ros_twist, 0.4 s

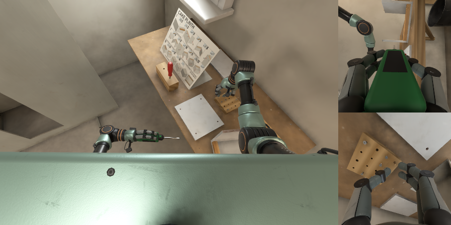R 562 -307 86, 8 3 -100, 34 94 5, 15, tips 0 -17 145, 12 16 147, -12 15 147. L 296 73 100, -7 -100 0, 0 0 -100, 35, tips 0 26 145, 12 -27 146, -12 -26 146. Base. Camera 115 0 786, 42 0 -91, 1 -100 0

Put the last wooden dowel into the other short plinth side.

right_twist: {linear: {x: 0.016, y: 0.003, z: -0.019}, angular: {x: -0.02, y: 0.04, z: 0.03}}
right_gripper: {position: 0.015}
right_thumb: {thumb_x: 0.000, thumb_y: 0.000, thumb_z: 0.000}
right_index: {index_x: 0.000, index_y: 0.000, index_z: 0.000}
right_middle: {middle_x: 0.000, middle_y: 0.000, middle_z: 0.000}
left_twist: {linear: {x: 0.000, y: 0.000, z: 0.000}, angular: {x: 0.00, y: 0.00, z: 0.00}}
left_gripper: {position: 0.020}
left_thumb: {thumb_x: 0.000, thumb_y: 0.000, thumb_z: 0.000}
left_index: {index_x: 0.000, index_y: 0.000, index_z: 0.000}
left_middle: {middle_x: 0.000, middle_y: 0.000, middle_z: 0.000}
cmd_vel: {linear: {x: 0.000, y: 0.000}, angular: {z: 0.000}}
